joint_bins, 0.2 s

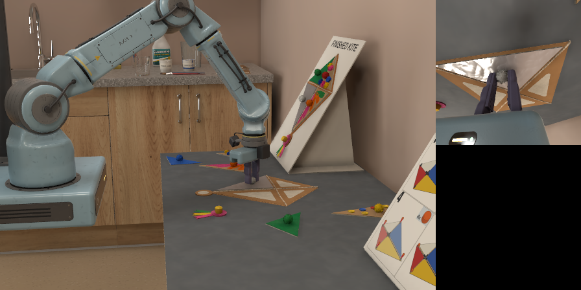R joints -31 55 -18 95 16 39 39, 580 180 784, 1 -1 -100, 76 65 0, 19. Torso joints 514. Camera 329 -1314 1234, 10 97 -23, 99 -11 -1

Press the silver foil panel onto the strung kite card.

128 128 128 128 127 129 128 116 128
